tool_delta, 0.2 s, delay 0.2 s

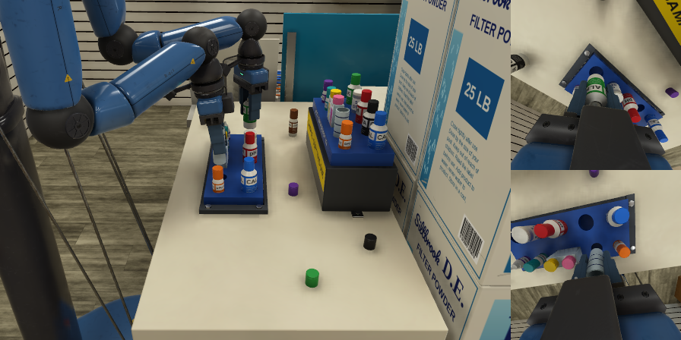R -74 451 896, 15 99 0, 0 0 -100, 28. L -9 455 1094, -1 100 0, 51 1 -86, 34. Base. Camera 566, 1 50 87, 100 -1 0

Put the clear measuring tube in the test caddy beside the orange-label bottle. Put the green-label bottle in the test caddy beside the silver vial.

R497501521500500500473 L500499521500501500466 B500500500
